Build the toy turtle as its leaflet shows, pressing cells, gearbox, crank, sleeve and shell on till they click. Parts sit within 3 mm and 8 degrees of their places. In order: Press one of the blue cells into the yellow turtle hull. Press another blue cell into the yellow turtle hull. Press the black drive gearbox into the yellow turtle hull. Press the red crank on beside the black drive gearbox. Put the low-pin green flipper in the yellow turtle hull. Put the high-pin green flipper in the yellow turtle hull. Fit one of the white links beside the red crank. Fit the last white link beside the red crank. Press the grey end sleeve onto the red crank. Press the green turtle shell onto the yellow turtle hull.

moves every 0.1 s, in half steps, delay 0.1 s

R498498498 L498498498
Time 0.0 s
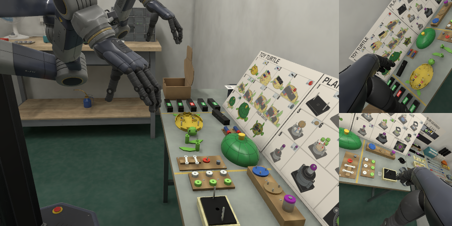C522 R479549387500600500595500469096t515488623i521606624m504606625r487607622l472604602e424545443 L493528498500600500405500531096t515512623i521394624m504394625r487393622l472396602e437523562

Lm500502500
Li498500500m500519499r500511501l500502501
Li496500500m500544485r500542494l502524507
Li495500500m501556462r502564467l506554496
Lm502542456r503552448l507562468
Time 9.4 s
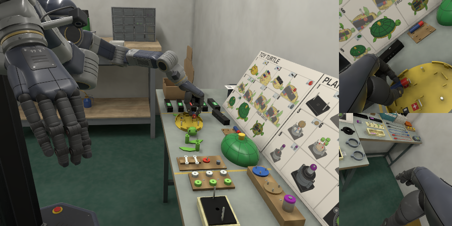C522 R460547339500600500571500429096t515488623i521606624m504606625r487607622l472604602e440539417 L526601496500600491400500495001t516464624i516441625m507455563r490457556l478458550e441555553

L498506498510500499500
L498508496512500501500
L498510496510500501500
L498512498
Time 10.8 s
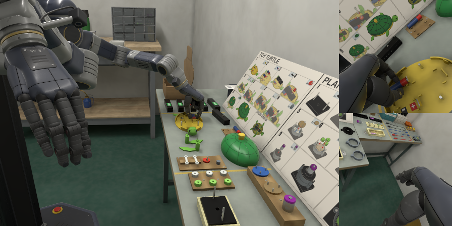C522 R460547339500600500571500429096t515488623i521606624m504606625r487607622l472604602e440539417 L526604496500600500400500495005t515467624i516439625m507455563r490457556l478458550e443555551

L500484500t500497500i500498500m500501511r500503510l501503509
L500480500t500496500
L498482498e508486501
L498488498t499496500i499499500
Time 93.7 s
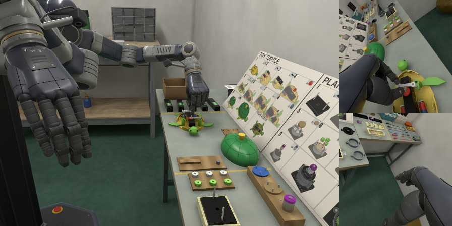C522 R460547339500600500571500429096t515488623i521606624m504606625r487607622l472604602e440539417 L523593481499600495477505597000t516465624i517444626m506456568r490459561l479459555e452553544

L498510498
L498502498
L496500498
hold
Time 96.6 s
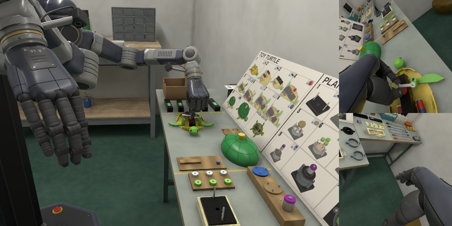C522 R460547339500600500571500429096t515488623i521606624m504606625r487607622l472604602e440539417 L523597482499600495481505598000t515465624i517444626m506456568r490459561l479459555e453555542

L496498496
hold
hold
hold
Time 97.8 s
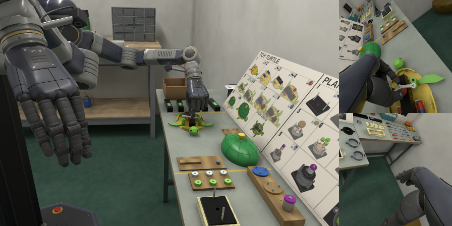C522 R460547339500600500571500429096t515488623i521606624m504606625r487607622l472604602e440539417 L523597481499600495481505598008t515470625i516439626m506456569r490459561l479459555e453555542

Lm500500502r500501503l500501503
Lm500500502r500500502
L498492498m500500502r500500502l500500502
L498478498m500500502
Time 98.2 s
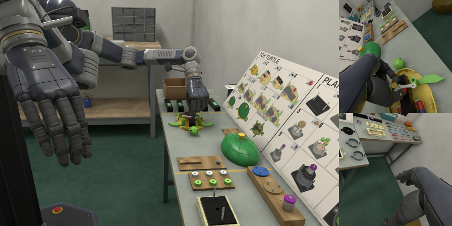C522 R460547339500600500571500429096t515488623i521606624m504606625r487607622l472604602e440539417 L523597481499600495481505598008t515470625i516438625m506457572r490460564l478461558e453555542

L498470498
L498470500
L498480500
L498490498
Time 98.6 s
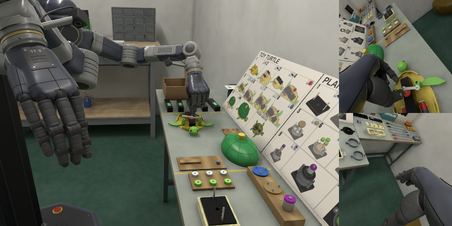C522 R460547339500600500571500429096t515488623i521606624m504606625r487607622l472604602e440539417 L523591481499600495481505598008t515470625i515437625m506457574r490460565l478461559e453553542

hold
hold
hold
L499476494t500503500i500497500e508484501
L502456482500498500500e516472498
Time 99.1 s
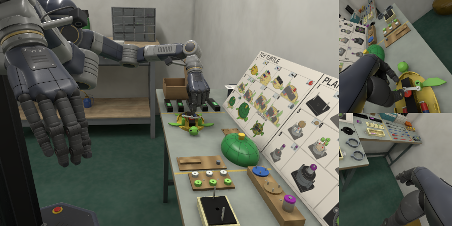C522 R460547339500600500571500429096t515488623i521606624m504606625r487607622l472604602e440539417 L523591481499600495481505598008t515470625i515437625m506457574r490460565l478461559e454553542

L510462447500496500500e530478477
L518480413502494500500e541482455
L522494397502494500500e548484442
L524498393502492500500e547484434
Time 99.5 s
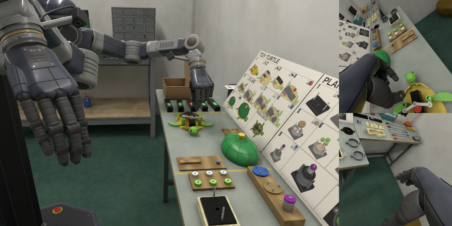C522 R460547339500600500571500429096t515488623i521606624m504606625r487607622l472604602e440539417 L526584471499600496479504598012t515473625i516435625m506457574r490460565l478461559e460548538

L524498393502492498500e544484429
L524496395504492498500
L522498395502492498500
L524500393502492498500
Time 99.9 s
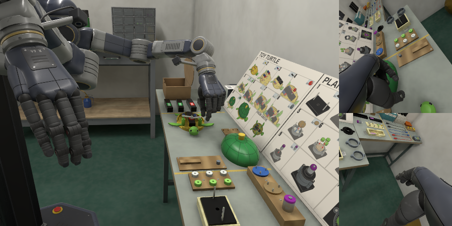C522 R460547339500600500571500429096t515488623i521606624m504606625r487607622l472604602e440540417 L532584448499600498473502596012t515473625i516434625m506457574r490460566l478461559e469544523

L524500393502492498500
L522502395502492498500e520476397
L520520409502494498500e511484400
L516540428502496498500e500500407
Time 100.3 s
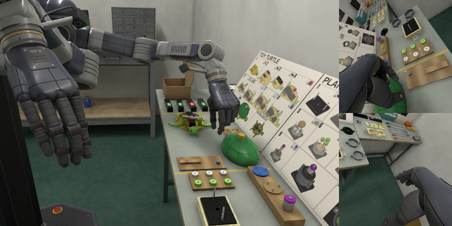C522 R460547338500600500571500429096t515488623i521606624m504606625r487607622l472604602e440540417 L537584427499600499468501595012t515473625i516434625m506457574r490460566l478461559e475539502

L509548455e495510434
L504542479500498498500
L502524496
L498508502
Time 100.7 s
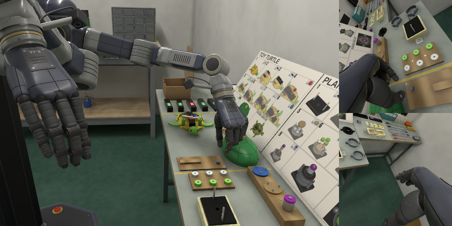C522 R460547338500600500571500429096t515488623i521606624m504606625r487607622l472604602e440540417 L541593413500600500466499594012t515473625i516434625m506457574r490460566l478461559e475540488

L496500502
hold
hold
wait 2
L496498502
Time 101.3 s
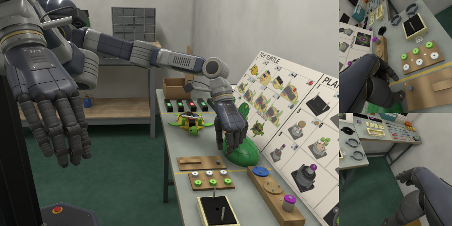C522 R460547338500600500571500429096t515488623i521606624m504606625r487607622l472604602e440539417 L541594413500600500466500594012t515473625i516434625m506457574r490460566l478461559e475541488

hold
L498498502
hold
hold
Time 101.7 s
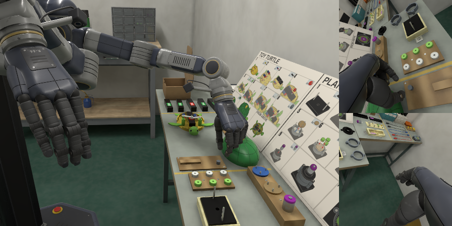C522 R460547338500600500571500429096t515488623i521606624m504606625r487607622l472604602e440540417 L541594413500600500466500594012t515473625i516434625m506457574r490460566l478461559e475541488

L486518500
L478538501
L484544500
L492534499
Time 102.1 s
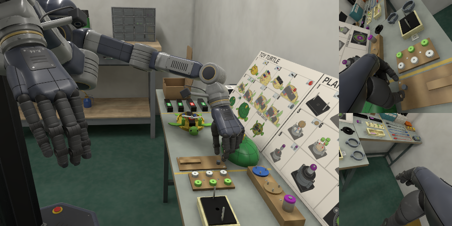C522 R460547338500600500571500429096t515488623i521606624m504606625r487607622l472604602e440540417 L539599413500600500466500594012t515473625i516434625m506457574r490460566l478461559e474544490

L496518500
L496504500
hold
Lt500494499i500503500
Lt500493499i500504500
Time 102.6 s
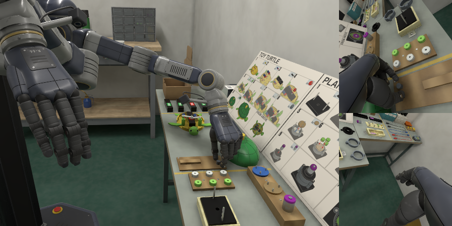C522 R460547338500600500571500429096t515488623i521606624m504606625r487607622l472604602e440539417 L538603413500600500466500594012t515473625i516434625m506457574r490460566l478461559e474546489

Li500504500
Lt500496500i500505500
Lt500497500i500505500
Li500505500
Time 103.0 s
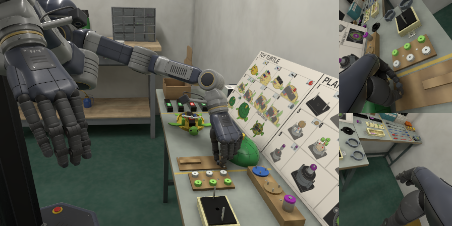C522 R460547338500600500571500429096t515488623i521606624m504606625r487607622l472604602e440540417 L538603413500600500466500594003t515466624i516439626m506457574r490460566l478461559e474546489

Lt500497500i501506500
Lt500497499i501504498
Lt500493498i501508497m500500497r500499498l501499498
Lt500492497r500500497
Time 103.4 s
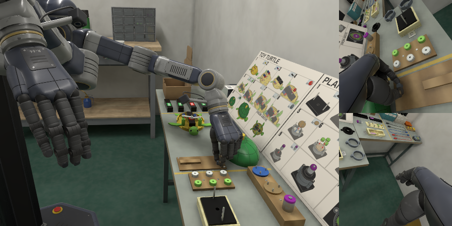C522 R460547338500600500571500429096t515488623i521606624m504606625r487607622l472604602e440540417 L538603413500600500466500594001t515465625i516442626m506457574r490460566l478461559e474546489

Lt501491497i501508497m500500497l501499497
Li501508498m500500497r500500497
Lm500500497r500500497l500500498
Lt501495499i501505499m500500497l500500498
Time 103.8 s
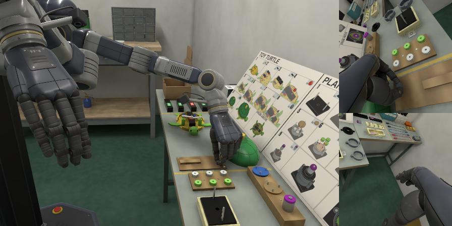C522 R460547338500600500571500429096t515488623i521606624m504606625r487607622l472604602e440540417 L538603413500600500466500594000t515464624i516442625m506456570r491460562l479460556e474546489

Lt501496499i501503499m500500497r499499497l500500498
L498496500r499499499
L496476502m500500499
L495452507i500504499
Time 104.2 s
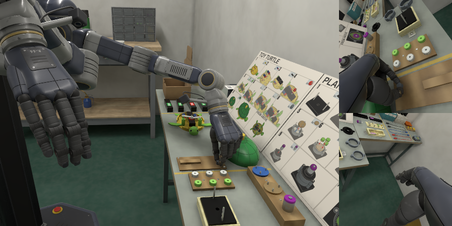C522 R460547338500600500571500429096t515488623i521606624m504606625r487607622l472604602e440540417 L538603413500600500466500594001t515465624i516442626m506456567r490459559l479460554e474546489

L496426515
L493414525e510462533
L488428552e507472558
L481456579e497492581
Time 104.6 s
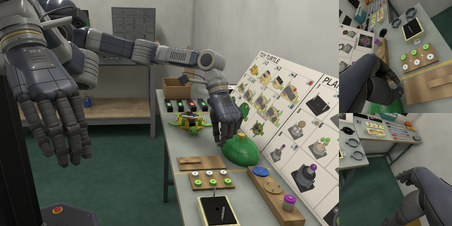C522 R460547338500600500571500429096t515488623i521606624m504606625r487607622l472604602e440539417 L538589416500600500466500594001t515465624i516441626m506456567r490459560l479460554e475541495

L479480595500502502500e488506588
L477494599t501494499i501506498e480514587
L475500601t501493498i501507497m500500499r500499499e474518586
L475500601i501508497l500499499e469518580
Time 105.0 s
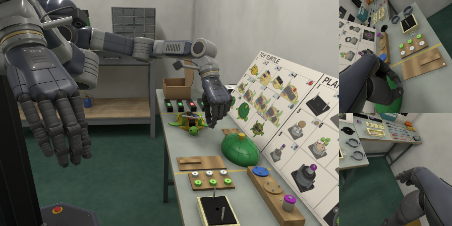C522 R460547339500600500571500430096t515488623i521606624m504606625r487607622l472604602e440539417 L533584438500600500466500594001t516465624i516442626m506456567r490459560l479460554e473541515

L477500599500502500500t501492497m500499498r500499498l500499498e464516575
L477500599m500499498r500499498e462514569
L477500601500502502500m500499497r500499498l500499498e459512563
L477500599500502502500t501493498i501507498m500500498e458512557
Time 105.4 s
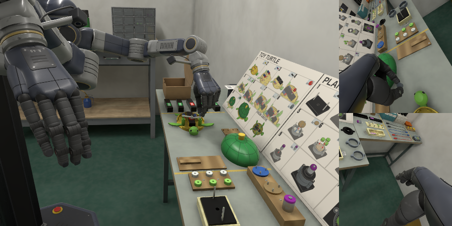C522 R460547339500600500571500429096t515488623i521606624m504606625r487607622l472604602e440540417 L529584457501600500467500594000t516464624i516442625m507455565r490458558l478459553e464545532

L478506593t501492498i501508498e457514549
L479514583r500500499e460516541
L484524556t501493498i501507498e472516523
L491528529t501496499i501504499m500500501r500500501l501501501e485518508
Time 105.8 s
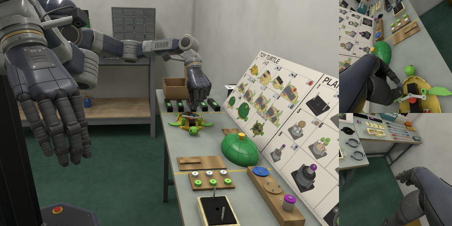C522 R460547339500600500571500429096t515488623i521606624m504606625r487607622l472604602e440539417 L524585478500600500468500595001t516464624i516442626m507455563r490457557l478458551e454548544

L497520510t500497499m500501503r500501502l501501502e496508500
Lr500501503
Lm500500503l500501502
hold
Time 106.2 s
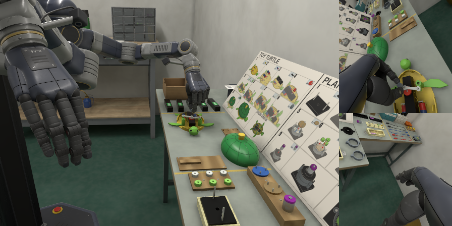C522 R460547339500600500571500429096t515488623i521606624m504606625r487607622l472604602e440540417 L523590482500600500468500595001t516465624i516442626m507456565r490458558l479459553e452550546

hold
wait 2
L498498496
hold
hold
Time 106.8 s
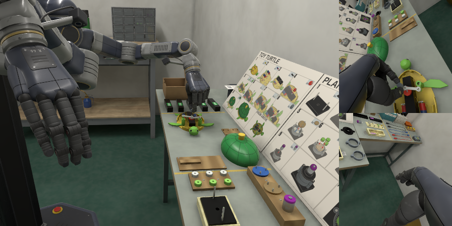C522 R460547339500600500571500429096t515488623i521606624m504606625r487607622l472604602e440540417 L523590481500600500468500595001t515465624i516442626m507456567r490458559l478460554e452550546

hold
L498510500500502500500
L498520502
L498518500
L500506500
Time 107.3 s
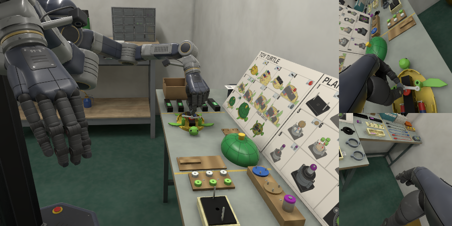C522 R460547339500600500571500429096t515488623i521606624m504606625r487607622l472604602e440540417 L523592482500600500469500595001t515465624i516442626m507456567r490458559l478460554e452551545

L498500500t501496499i500504499m500501501r500500501l501500501
hold
L496500500
L496500500
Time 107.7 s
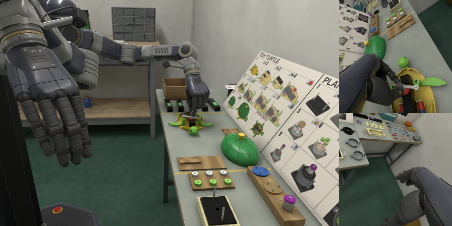C522 R460547339500600500571500429096t515488623i521606624m504606625r487607622l472604602e440540417 L523593482500600500469500595001t516465624i516442626m507456568r490458560l479460555e452552545

L496500498
hold
L498498496
L500498498
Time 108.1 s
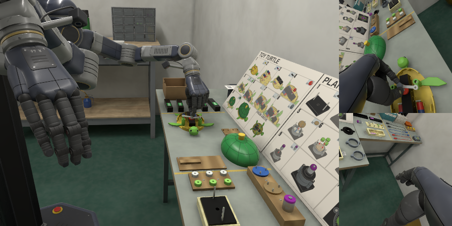C522 R460547339500600500571500429096t515488623i521606624m504606625r487607622l472604602e440540417 L523594482500600500469500595001t516465624i516442626m507457568r490458560l479460555e451552545

hold
L500500500
L498500500
L496500500
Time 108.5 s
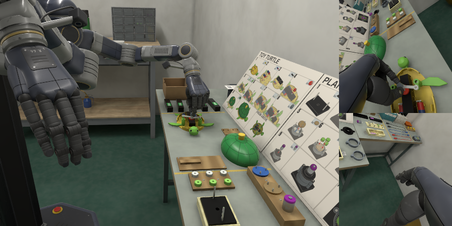C522 R460547339500600500571500429096t515488623i521606624m504606625r487607622l472604602e440540417 L523594482500600500469500595001t516465624i516442626m507457568r490458560l479460555e452552545

L496500500
L498504498
hold
hold
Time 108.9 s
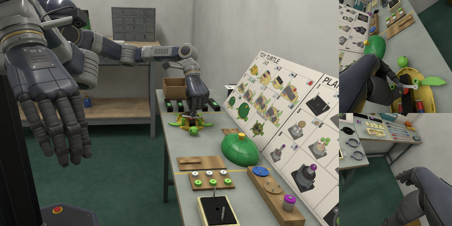C522 R460547339500600500571500429096t515488623i521606624m504606625r487607622l472604602e440540417 L523594482500600500469500595001t516465624i516442626m507457568r490458560l479460555e451553545

hold
Lt500498499i500502499
Lt500501500i500501500
Lt500502500i500498500
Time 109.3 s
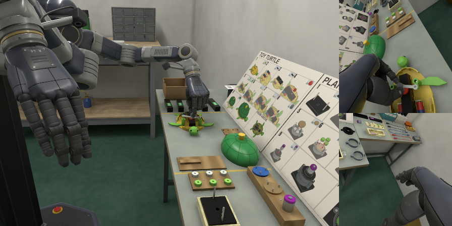C522 R460547339500600500571500429096t515488623i521606624m504606625r487607622l472604602e440540417 L523595482500600500469500595001t516465624i516441626m507457568r490458560l479460555e452553545

Lt500503500i500497500
Lt500503500i499496500
Li499496500m500500501r500500501
Lt500501500m500500502r500500502l500500502
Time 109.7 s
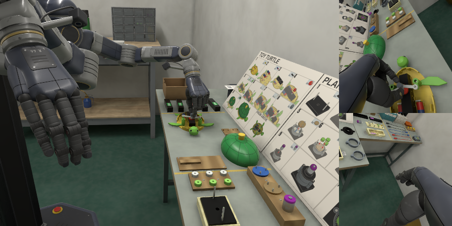C522 R460547339500600500571500429096t515488623i521606624m504606625r487607622l472604602e440540417 L523595482500600500469500595006t515468624i515438626m507456568r490458560l479460555e452553545

Lm500501503l500501503
L496490498i500500499m500501503r500500502
L496478498i500501500m500500502r500500502l500501502
L498476500t500496500i501505500m499499503r500501504l500500502
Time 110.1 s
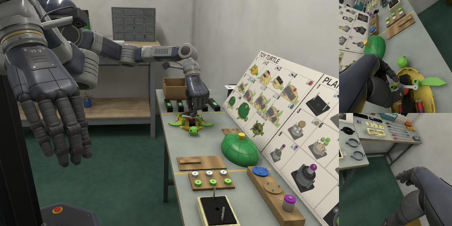C522 R460547339500600500571500429096t515488623i521606624m504606625r487607622l472604602e440540417 L523593482500600500469500595007t515469624i515437625m507457571r490458563l479461558e452552545

L498486500
Li501506500r500501502
L498498498t499497500i500506500m500500501
Lt499497500i500505500
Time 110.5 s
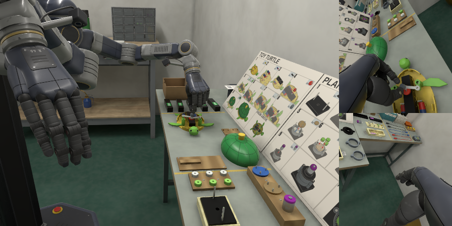C522 R460547339500600500571500429096t515488623i521606624m504606625r487607622l472604602e440540417 L523591482500600500469500595001t516465624i516442626m506456574r490459566l478461559e452551545

Lt500497500i501506499
Lt500497500
Lt500497501
L498504498t500496500
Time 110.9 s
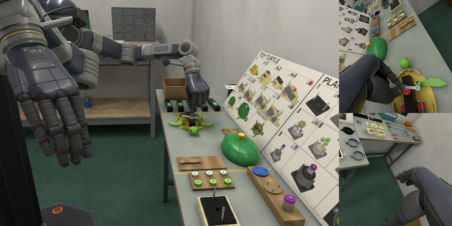C522 R460547339500600500571500429096t515488623i521606624m504606625r487607622l472604602e440540417 L523591482500600500469500595000t515462624i517448625m506457574r490460566l478461559e452551545

L496514496t500495500i500501500
L496520496t500496498i500503499
L496520498t500495498i500505498m500500497r500500497l501500498
L498524500t501491497i501509497
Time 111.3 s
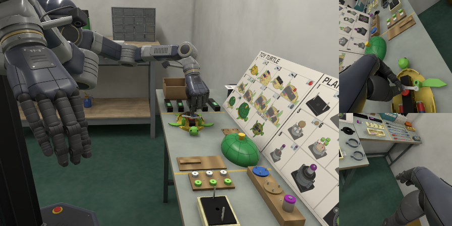C522 R460547339500600500571500429096t515488623i521606624m504606625r487607622l472604602e440539417 L523593481500600500468500595000t515460625i517448625m506457574r490460566l478461559e452552545

Lm500500497r500500497l501500497
Lm500500497r500500497l501500497
Lm500500497
Lm500500497r500500497l500500498
